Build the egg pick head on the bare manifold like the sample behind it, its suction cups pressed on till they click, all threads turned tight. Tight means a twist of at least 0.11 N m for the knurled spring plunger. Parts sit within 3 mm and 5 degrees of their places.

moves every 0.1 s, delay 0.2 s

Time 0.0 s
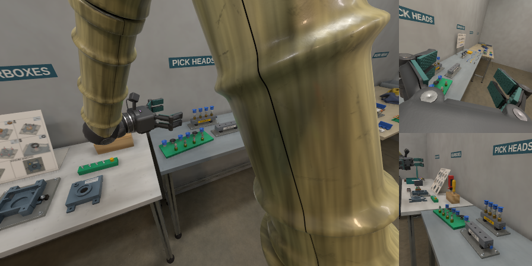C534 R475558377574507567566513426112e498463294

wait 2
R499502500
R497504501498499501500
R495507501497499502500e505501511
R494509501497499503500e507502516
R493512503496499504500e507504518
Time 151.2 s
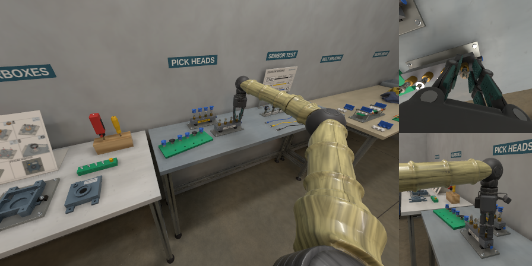C534 R567618477500600500600500491024e615568367

hold
hold
hold
R501499500500510500500
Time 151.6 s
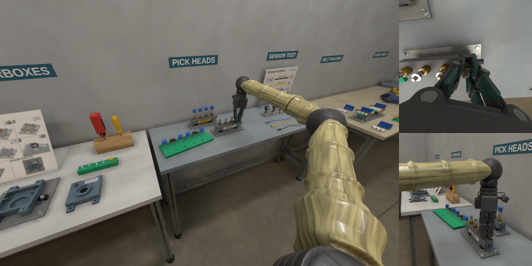C534 R568618477500600500600500503014e617568368

R501499500500530500500
R501499500500546500500e501501499
R501499500500551500500
R501499500500551500500
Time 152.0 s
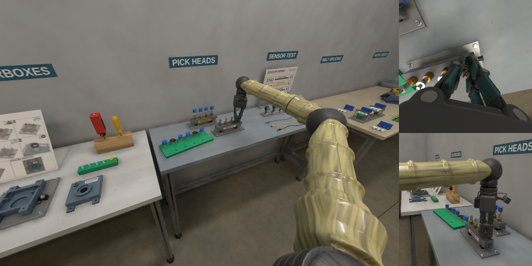C534 R568618477500600500593500464014e616568368

R501499500500552500500e500500500
R501499500500552500500
R501499500500552500500e500501500
R501499500500552500500
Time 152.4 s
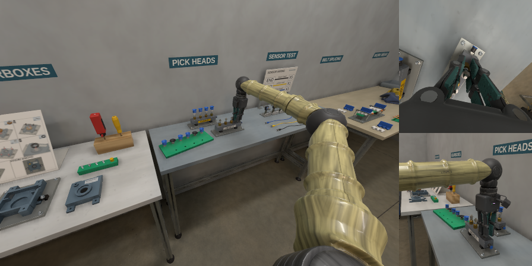C534 R568618477500600500551500414014e616568368

R501499500500552500500
R501499500500552500500e500501500
R501499500500552500500
R501499500500553501500
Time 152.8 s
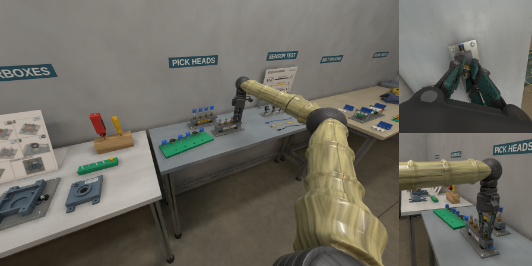C534 R568619477500600500468500405014e616568368

R501499500500553501500e500501501
R502499500500552500500
R501499500500552500500
R501499500500552500500e499498501
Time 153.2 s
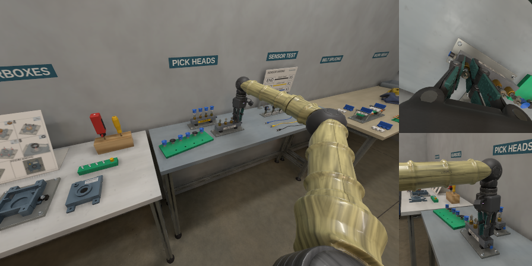C534 R567619477500600500411500455014e617568368

R501499500500552500500
R501499500500552500500e500501500
R501499500500552500500
R502499500500552501500
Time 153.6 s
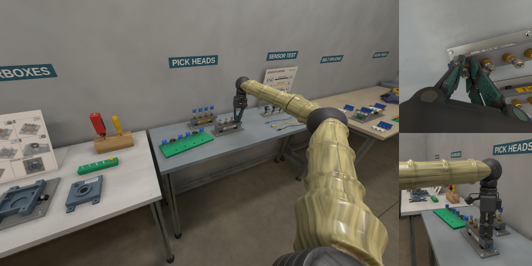C534 R567619477500600500402500521014e616567367

R502499500500552501500e500500501
R502499500500551500500
R501499500500552500500
R501499500500552500500e500501500
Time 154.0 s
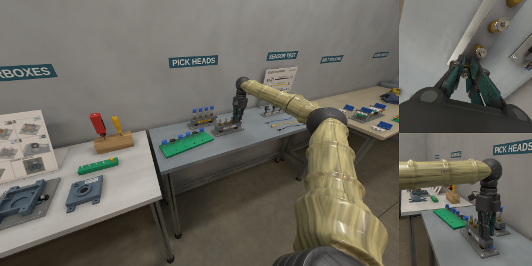C534 R568619477500600500444500583014e616567368

R501499500500552500500
R502499500500552500500
R502499500500551500510e500499500
R502499500500535500500
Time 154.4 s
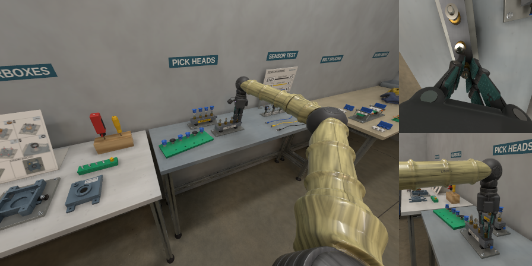C534 R567619477500600500527500596014e616566368

R502499500500515500500
hold
R498499499
hold
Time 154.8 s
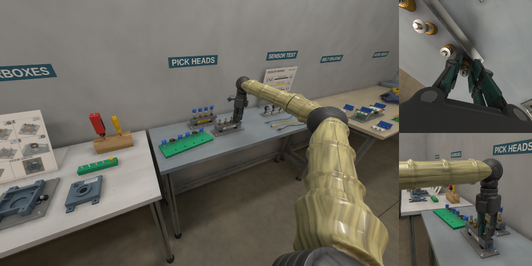C534 R568619477500600500556500583024e616566367

hold
hold
hold
hold
R498498499
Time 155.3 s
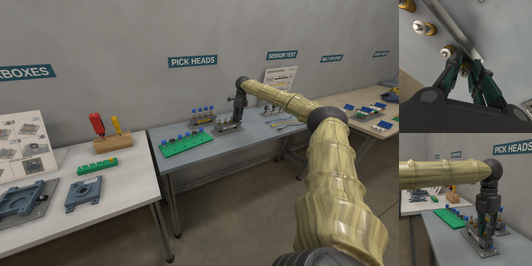C534 R567619477500600500556500583024e615566367

R497497498
R497498498
hold
hold
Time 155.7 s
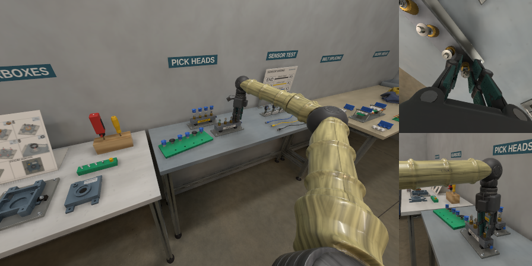C534 R566618477500600500556500583024e615566367

hold
R500500500500478500500
R500500500500457500500e500503500
R500499499500449500500
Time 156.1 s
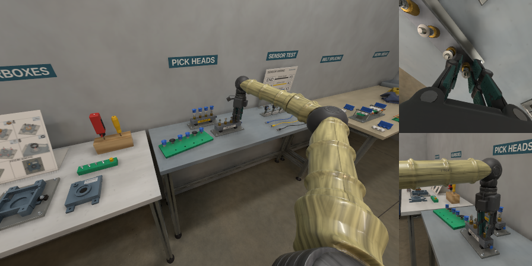C534 R567618477500600500544500590024e616565367

R500500499500449500500
R500499499501449500500e502502499
R500499500501449500500
R500500500500448499500e499503501
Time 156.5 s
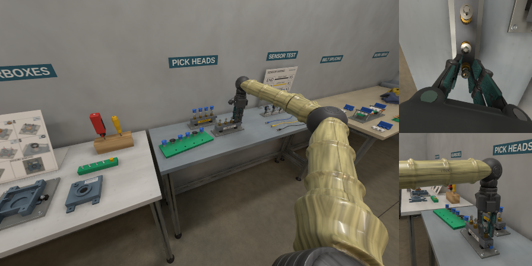C534 R567618477500600500479500598024e616566368

R499499499500448499500
R498499499500449500500
R499498499500449500500e499501501
R499498499501449500500
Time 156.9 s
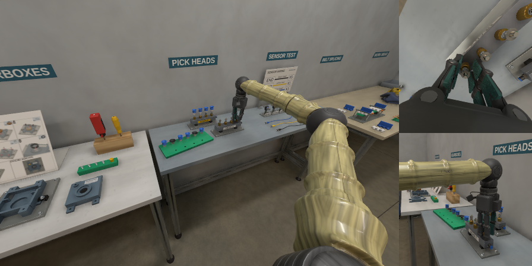C534 R567619477500600500416500554024e616567367

R499499499501448499500
R499498499500448499500e499501500
R498498499500449500500
R499500499500449500500e501504499
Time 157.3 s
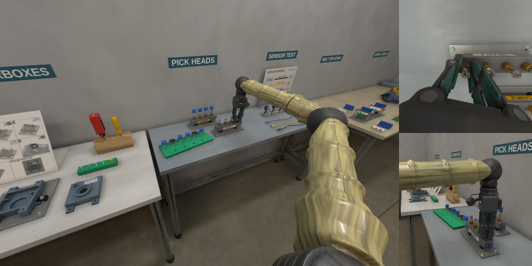C534 R566618477500600500404500471024e615567367

R499499499501449499500
R500499499501449499500
R500499499500449500500e501502499
R499499499500449500500
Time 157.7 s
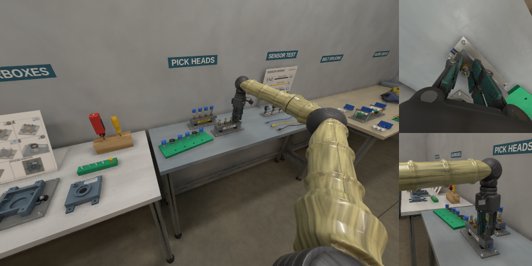C534 R566618477500600500445501417024e615567367

R499500499500448499500
R500500500500449499500e498503502
R500500500500449500500
R500500499500449500500
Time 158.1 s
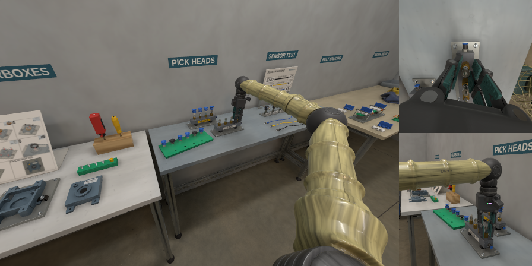C534 R566618477500600500519500402024e616567367

R500498499501448500500e502501499
R500499499500448500500
R500500499500449500476
R499500500500462500500e500503500
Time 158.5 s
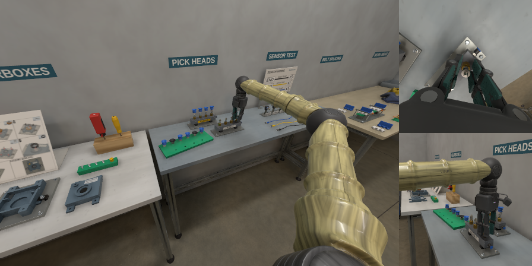C534 R567618477500600500582500443024e616568368

R500499499500483500500
R499499499
hold
R499499499500514500500
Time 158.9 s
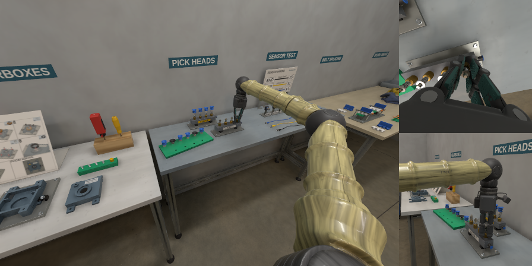C534 R567619477500600500599500484014e616569367

R499499499500534500500
R499499499500547500500
R499499499500550500500e500501500
R499499499500551500500
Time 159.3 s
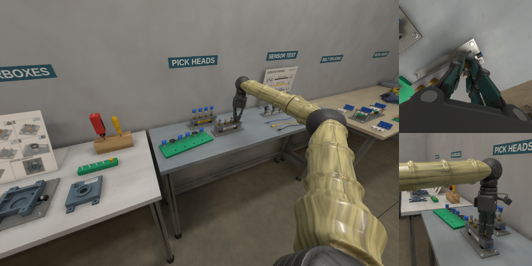C534 R567619477500600500588500453014e616568367

R499499499500551500500
R499499499500551500500e500501500
R499499499500551500500
R499499499500551501500
